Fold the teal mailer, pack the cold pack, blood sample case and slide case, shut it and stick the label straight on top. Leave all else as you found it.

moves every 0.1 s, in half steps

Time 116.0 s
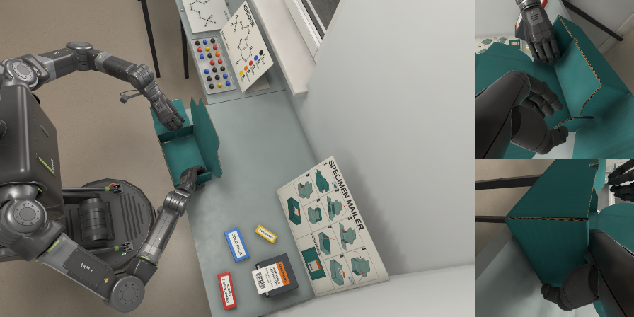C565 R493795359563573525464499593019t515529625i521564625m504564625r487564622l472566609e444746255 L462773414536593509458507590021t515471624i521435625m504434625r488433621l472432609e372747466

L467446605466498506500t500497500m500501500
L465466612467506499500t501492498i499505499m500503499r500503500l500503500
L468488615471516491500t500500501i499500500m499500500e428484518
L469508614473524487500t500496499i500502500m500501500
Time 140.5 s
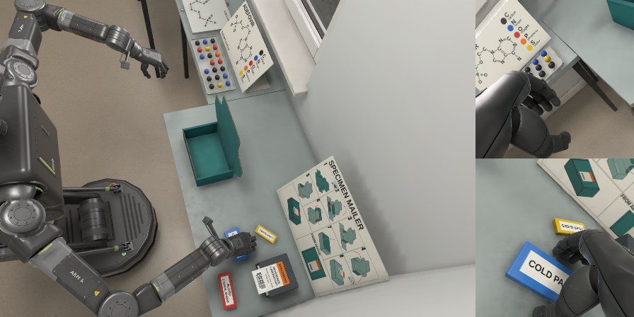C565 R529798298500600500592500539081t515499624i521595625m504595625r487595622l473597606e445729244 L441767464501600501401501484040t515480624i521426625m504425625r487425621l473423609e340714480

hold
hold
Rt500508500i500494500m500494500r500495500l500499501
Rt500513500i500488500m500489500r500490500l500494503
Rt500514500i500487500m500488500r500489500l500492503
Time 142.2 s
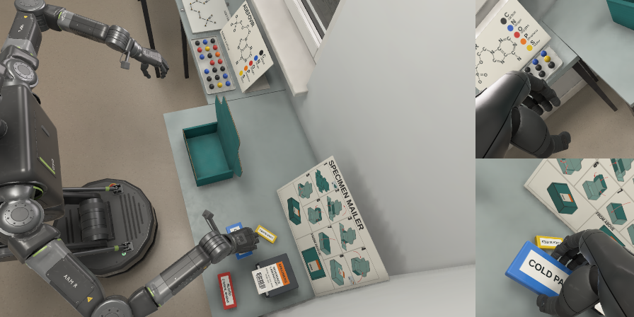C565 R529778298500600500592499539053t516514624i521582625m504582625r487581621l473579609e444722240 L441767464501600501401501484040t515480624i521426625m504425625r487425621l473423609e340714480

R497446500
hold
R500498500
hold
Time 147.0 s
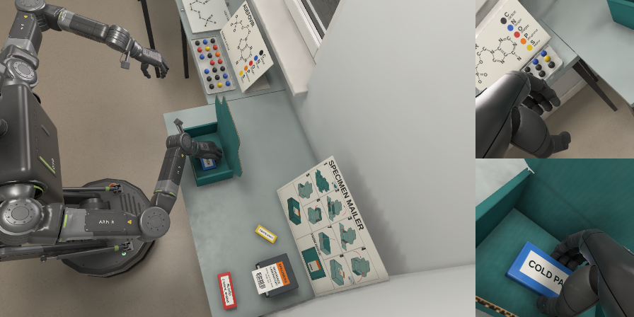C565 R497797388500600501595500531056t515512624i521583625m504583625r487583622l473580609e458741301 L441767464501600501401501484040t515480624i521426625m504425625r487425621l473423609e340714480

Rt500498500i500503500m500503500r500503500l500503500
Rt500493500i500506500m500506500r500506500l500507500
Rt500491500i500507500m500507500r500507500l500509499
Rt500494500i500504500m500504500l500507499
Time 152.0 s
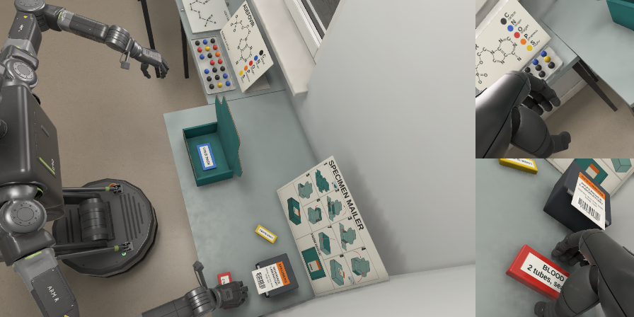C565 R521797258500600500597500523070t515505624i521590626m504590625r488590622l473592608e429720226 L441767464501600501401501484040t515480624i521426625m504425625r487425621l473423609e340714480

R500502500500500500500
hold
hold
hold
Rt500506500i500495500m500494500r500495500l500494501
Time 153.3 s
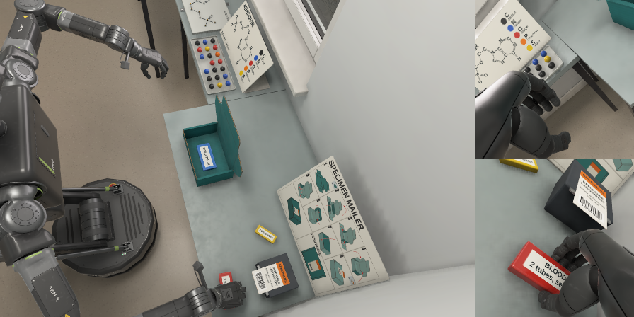C565 R521798258500600500597500523041t516519624i521576625m504576625r488574622l472575609e429720226 L441767464501600501401501484040t515480624i521426625m504425625r487425621l473423609e340714480

R497482500t500519496i500489498m500494499l500497500
R500452500
R501414502
R501384502i500489499
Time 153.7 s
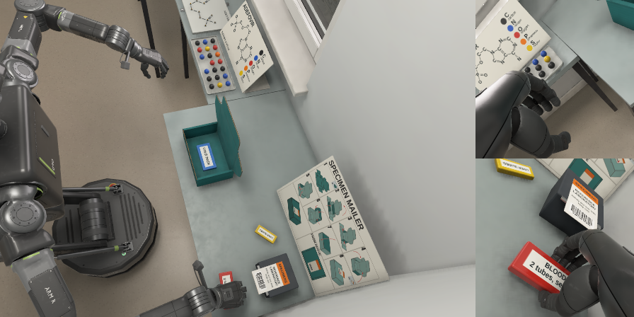C565 R521789258500600500597500523041t516519624i521576625m504575625r488574622l472572609e428717225 L441767464501600501401501484040t515480624i521426625m504425625r487425621l473423609e340714480

R498378501
R498402501
R498446501
R498484501
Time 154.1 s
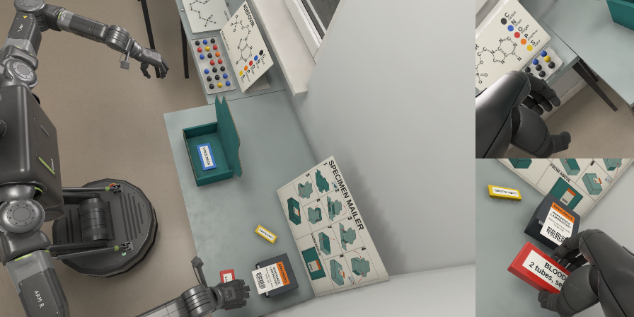C565 R520771258500600500597500523041t516519624i521575625m504575625r488574622l472572609e425712222 L440767464501600501401501484040t515480624i521426625m504425625r487425621l473423609e340714480

hold
hold
hold
R491496548500498500500
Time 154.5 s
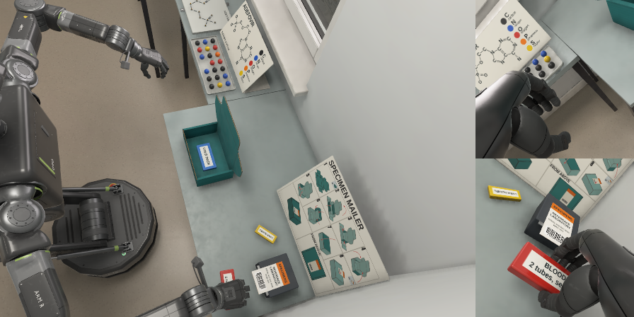C565 R520771258500600500597500523041t516519624i521575625m504575625r488574622l472572609e425712222 L441767464501600501401501484040t515480624i521426625m504425625r487425621l473423609e340714480

R484496594e522504513
R478494628500496500500
R479492625t499519496
R477494626
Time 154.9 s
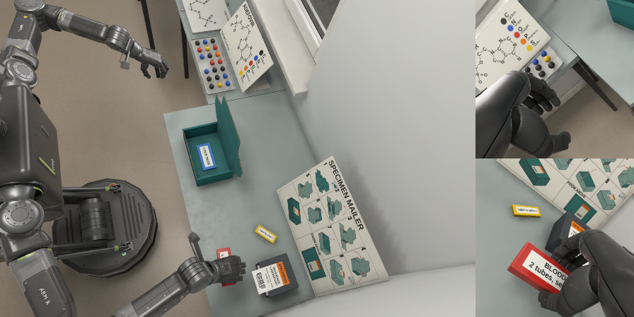C565 R517770278500600500597500525041t516519624i521575625m504575625r488574622l472572609e430713225 L441767464501600501401501484040t515480624i521426625m504425625r487425621l473423609e340714480

R479494622500498500500
R477494623500496500500
R477494623
R476494622501496502500e554522556
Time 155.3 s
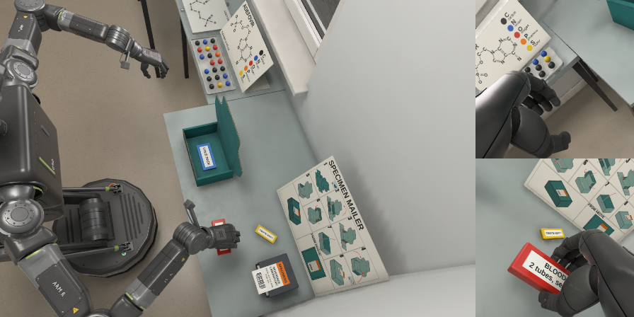C565 R512770302500600500596500527041t515519624i521575625m504575625r488574622l472572609e439719234 L441767464501600501401501484040t515480624i521426625m504425625r487425621l473423609e340714480

R477494623e557518562
R477492623500496500500
R477494623
R476496622500496500500
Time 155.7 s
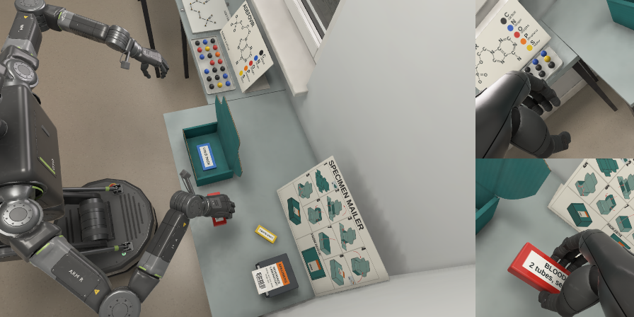C565 R508769323500600500596500528041t515519624i521575625m504575625r488574622l472572609e450723247 L441767464501600501401501484040t515480624i521426625m504425625r487425621l473423609e340714480

R478498620
R478498620e544516597
R478500620502498499500e539512599
R476500622e534510606
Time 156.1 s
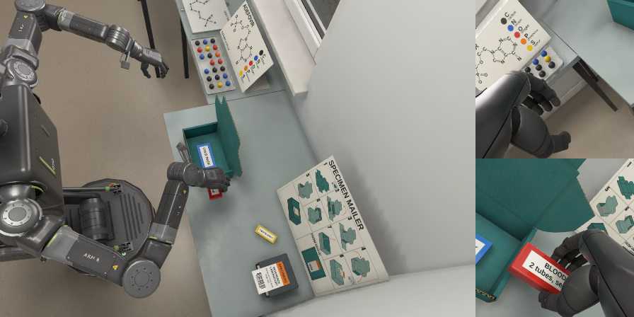C565 R503769350499600500595500530041t515519624i521575625m504575625r488574622l472572609e459726266 L441767464501600501401501484040t515480624i521426625m504425625r487425621l473423609e340714480

R476502619e528512608
R478506612e520512608
R478514609500498500500e511512607
R482520604e503512601
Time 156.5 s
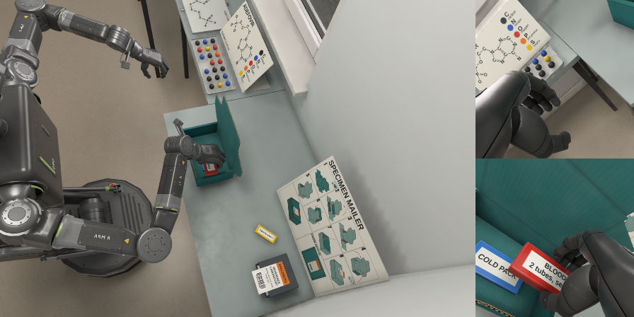C565 R499771373499600500595501531041t515519624i521575625m504575625r488574622l472572609e463729287 L441767464501600501401501484040t515480624i521426625m504425625r487425621l473423609e340714480

R484522594e498510592
R487514559
R494504524
hold
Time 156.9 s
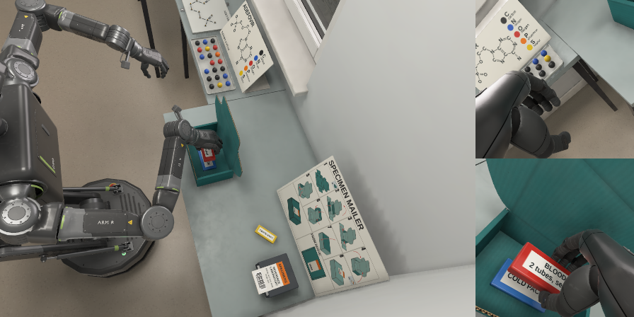C565 R497774387499600500595501531041t515519624i521575625m504575625r488574622l472572609e462730299 L441767464501600501401501484040t515480624i521426625m504425625r487425621l473423609e340714480

R499498496502500499500
hold
hold
R497544503
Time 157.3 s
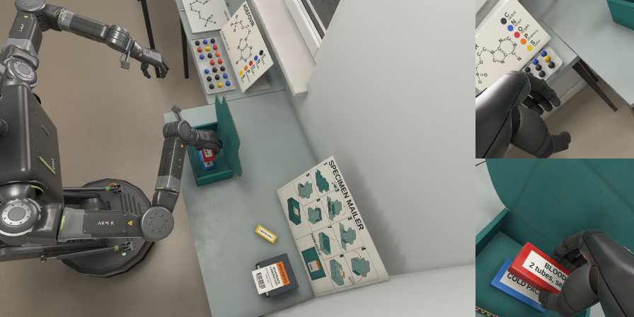C565 R497774387500600501595500531041t515519624i521575625m504575625r488574622l472572609e462730299 L441767464501600501401501484040t515480624i521426625m504425625r487425621l473423609e340714480

R498588507
R497598505
R501568504
R498542501
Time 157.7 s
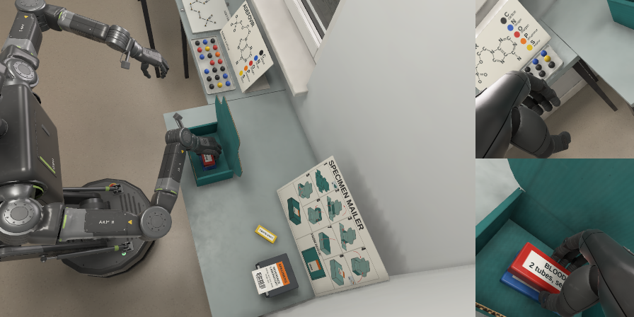C565 R497788388500600500595500531041t515519624i521575625m504575625r488574622l472572609e459738301 L441767464501600501401501484040t515480624i521426625m504425625r487425621l473423609e340714480

R499526498e497506505
hold
R500500497
hold
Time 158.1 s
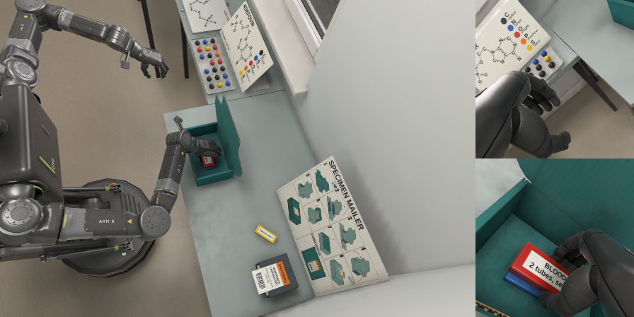C565 R497793388500600501595500531041t515519624i521575625m504575625r488574622l472572609e459739302 L441767464501600501401501484040t515480624i521426625m504425625r487425621l473423609e340714480

hold
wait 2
R498498494
hold
Rt498519496m501495500
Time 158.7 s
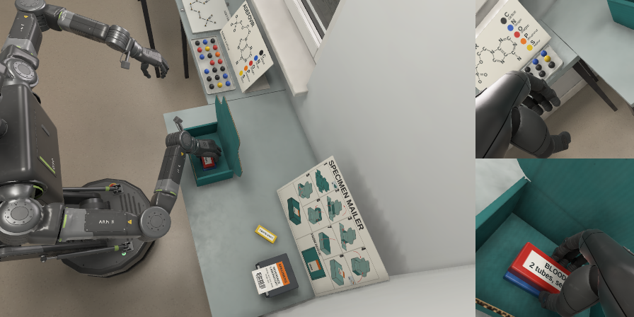C565 R497794388500600501595500531041t515519624i521575625m504575625r488574622l472572609e459739301 L441767464501600501401501484040t515480624i521426625m504425625r487425621l473423609e340714480

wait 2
Rt500510498i500495499m500497499r500498500
Rt501500500i500501500m500500499r500499500
Rt501499500m500501500r500501500l500501500
Rt500499500i500502500m500502500r500502500l500502500
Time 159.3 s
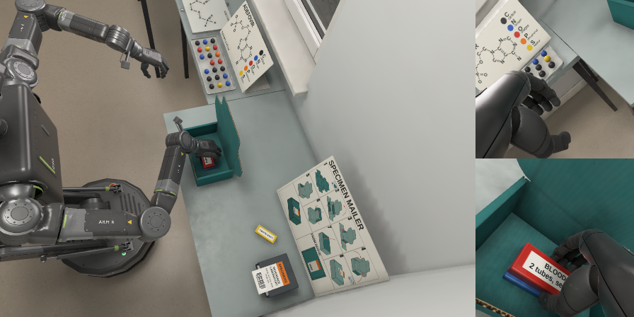C565 R497794388500600501595500531044t515517624i521577625m504576625r488576622l472573609e459739301 L441767464501600501401501484040t515480624i521426625m504425625r487425621l473423609e340714480

Rt500499500i500502500m500503500r500503500l500503500
Rt500498500i500503500m500503500r500503500l500504500
Rt500492500i500507500m500507500r500509500l500512500
Rt500493500
hold
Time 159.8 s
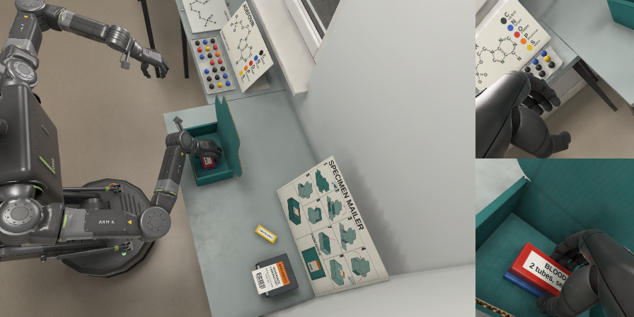C565 R497794388500600501595500531057t515511624i521583626m504583625r487584622l472584610e459739301 L441767464501600501401501484040t515480624i521426625m504425625r487425621l473423609e340714480

Rl500503500
hold
hold
R499472493
R500428484
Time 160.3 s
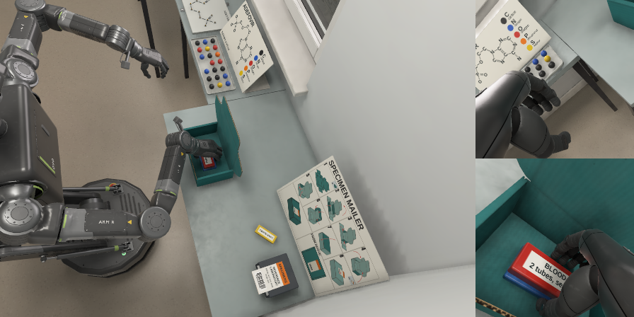C565 R497792387500600501595500531060t515509624i521584625m504584625r487585622l472587609e459739301 L441767464501600501401501484040t515480624i521426625m504425625r487425621l473423609e340714480

R500392476r500499500l500499500
R500384466e522448467
R498402462500496497500t500503500i500499500r500497500l500497500e518454463
R501428465500492494500t501509500i500496500m500498500e513466460
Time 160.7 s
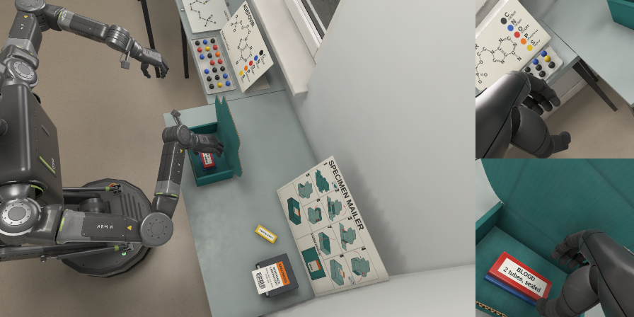C565 R497772382501600501595499532059t515510624i521584625m504584625r487584622l472586610e463730294 L441767464501600501401501484040t515480624i521426625m504425625r487425621l473423609e340714480

R501448470502490493500t500505500i500495500m500495500r500496500l500497500
R502452472503488492500t500503500i500498500m500498500l500497500
R502454472503488492500t500508499i500495499m500496499r500495499l500496500
R502454472503488492500t500502500i500497500m500496500
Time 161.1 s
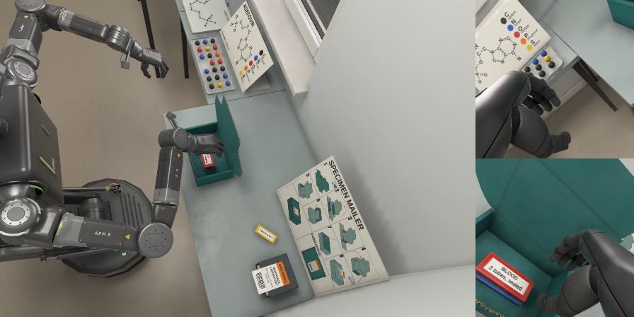C565 R497764377506600503592494538050t515515624i521580625m504581625r488580622l472582610e464726286 L441767464501600501401501484040t515480624i521426625m504425625r487425621l473423609e340714480

R502454472505488490500t500503500i500495500m500495500r500495500l500497500
R502454472505486490500m500496500l500497500
R502464477t500504500i500498500m499500500
R501478486500494497500t500501500i500499500m500499500l500499500
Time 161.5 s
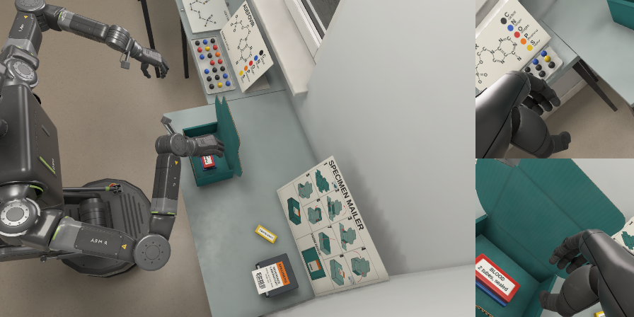C565 R498754372512599506588486546040t515520624i521575625m504576625r488575622l472577610e463723279 L441767464501600501401501484040t515480624i521426625m504425625r487425621l473423609e340714480

Rt500505500i500497500m500498500
Rt500498500i500499500m500498500
hold
R499502490i500501500
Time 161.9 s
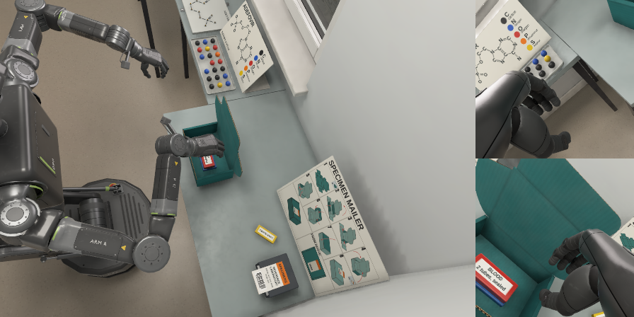C565 R499754372512599506587486547038t515520624i521573625m504574625r488575622l473577610e463723278 L441767464501600501401501484040t515480624i521426625m504425625r487425621l473423609e340714480

R507516454501496502500i500501500e488500452
R517530413500490503500
R522540385500488503500
R521542381498486501500
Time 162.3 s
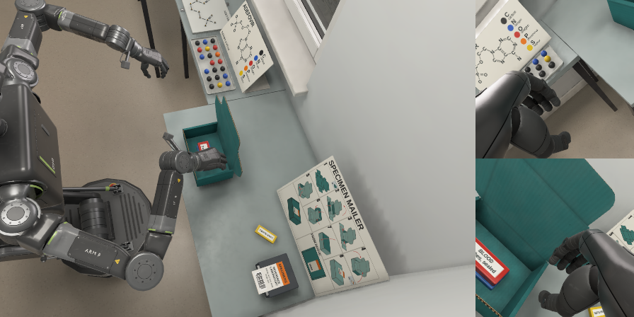C565 R501759358511599507585488551040t515519624i521574625m504574625r488575622l473577610e459724265 L441767464501600501401501484040t515480624i521426625m504425625r487425621l473423609e340714480

R521542384497486503500
R525540388497486503500t500499500i500502500m500502500r500502500l500501500
R541530398498486504500e462480432
R562518409498484504500t500497500i500503500m500503500r500503500l500503500
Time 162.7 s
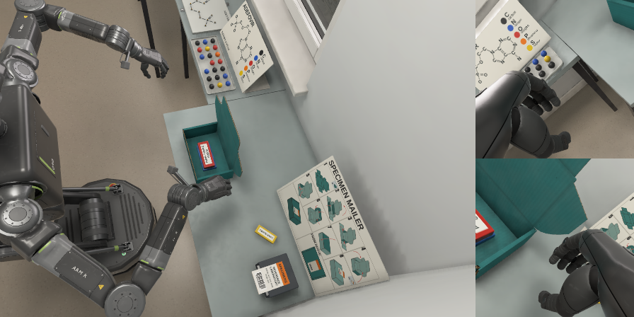C565 R507767336508600506580490560042t515519624i521576625m504575625r488576622l473578610e450723247 L441767464501600501401501484040t515480624i521426625m504425625r487425621l473423609e340714480

R584504426495482504500t500497500i500503500m500503500r500503500
R598498439495478504500t500497500l500503500
R606492445495478504500t500496500i500503500m500504500r500504500l500503500
R607490444495478504500t500497500m500502500r500502500
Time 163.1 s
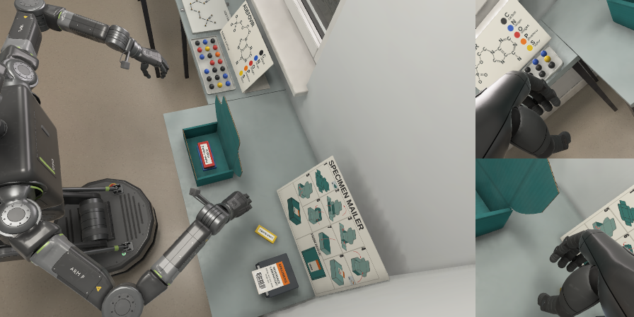C565 R525767323504600504571494570048t515515624i521579625m504579625r487579622l473582610e452720248 L441767464501600501401501484040t515480624i521426625m504425625r487425621l473423609e340714480

R603490448495478504500t500495500i500505500m500504500r500505500l500504500
R595492451497480503500
R565494465497486500500
R530496479
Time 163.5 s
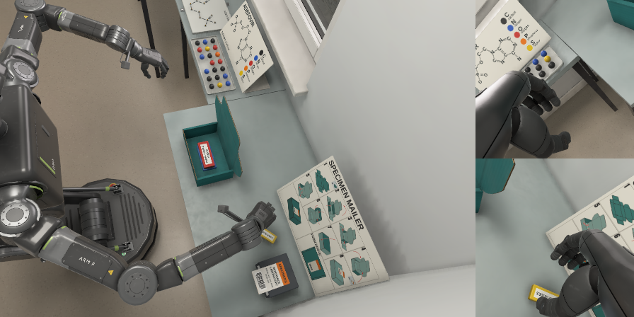C565 R542766315501600503562497578057t515511624i521583625m504582625r487584622l472586610e459719261 L441767464501600501401501484040t515480624i521426625m504425625r487425621l473423609e340714480

R506498492499498498500
hold
hold
hold
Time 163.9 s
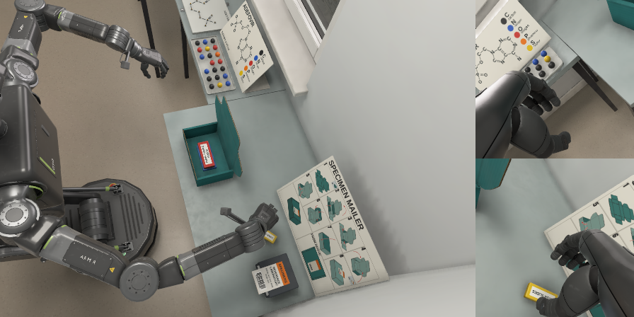C565 R544766314501600502561497579057t515510624i521584625m504583625r487584622l473586610e460719262 L441767464501600501401501484040t515480624i521426625m504425625r487425621l473423609e340714480

hold
hold
R495496494 B501500501
R493496485500502500500 B502500504
R489498475500504500500 B503500508
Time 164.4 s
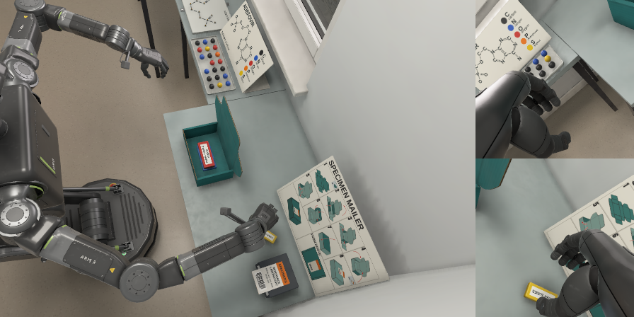C565 R544766314501600502561498579057t515510624i521584625m504583625r487584622l473586610e460719262 L440767464501600501401501483040t515480624i521426625m504425625r487425621l473423609e340714480

R484498466500506500500 B505500511
R478498456500506500500 B507500514
R472498447500506500500 B508501517
R470500441500508500500 B509501519
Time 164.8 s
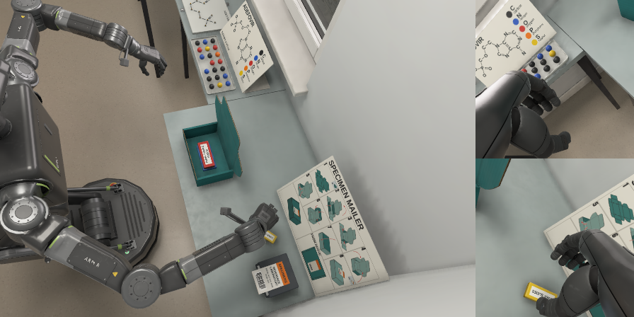C565 R544766314502600502561498579057t515510624i521584625m504583625r487584622l473586610e461719258 L438767468501600501402501480040t515480624i521426625m504425625r487425621l473423609e337714480

R466498437500510500500 B510501521
R465498432500510500500 B511500522
R465498430500508500500e458486436 B511500523
R465498430500508500500e456484437 B511500523
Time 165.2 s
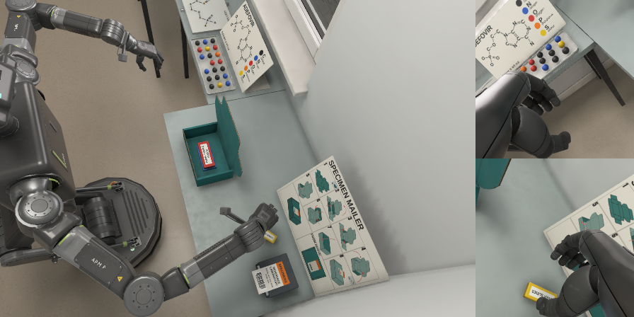C565 R544766314502600502561497579057t515510624i521584625m504583625r487584622l473586610e464718253 L434767474501600501404501473040t515480624i521426625m504425625r487425621l473423609e333714480

R465498432501510502500e457484442 B510501522
R466498437501510502500 B510501521
R467498441498508501500 B509501519
R472498450498506501500 B508500517
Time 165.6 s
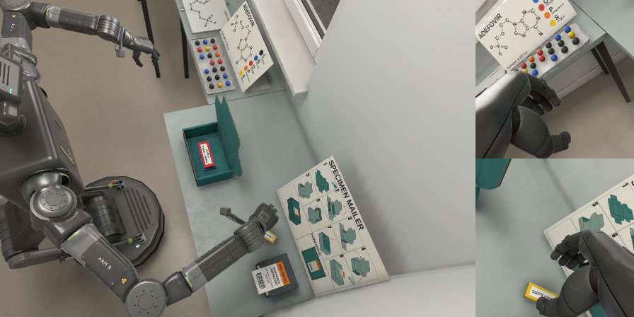C565 R544766314502600502561497579058t515510624i521584625m504583625r487584622l473586610e466715250 L430767480501600501405501467040t515480624i521426625m504425625r487425621l473423609e328714479

R478500456500506500500 B507500515
R481498463500506500500 B506500512
R488498474 B504500508
R491498487 B502500505
